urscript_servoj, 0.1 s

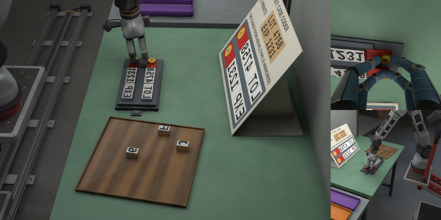R joints -33 23 126 -8 24 -58, 700 239 43, 14 2 -99, -14 99 0, 18, tips 18 -17 146, 18 17 146, -18 6 142, -18 -6 142. Torso joints 355. Camera 857 -1201 927, -4 80 -60, 100 5 -1
servoj([-0.5710, 0.3967, 2.1941, -0.1428, 0.4231, -1.0111])
rq_move(218)
set_thumb([0.018, -0.017, 0.146])
set_index([0.018, 0.017, 0.146])
set_middle([-0.018, 0.006, 0.142])
set_ring([-0.018, -0.006, 0.142])
set_torso([0.355])

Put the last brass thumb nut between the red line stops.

servoj([-0.5881, 0.4048, 2.1833, -0.2449, 0.4738, -0.4618])
rq_move(247)
set_thumb([0.018, -0.002, 0.140])
set_index([0.018, -0.005, 0.136])
set_middle([-0.018, -0.004, 0.137])
set_ring([-0.018, 0.003, 0.137])
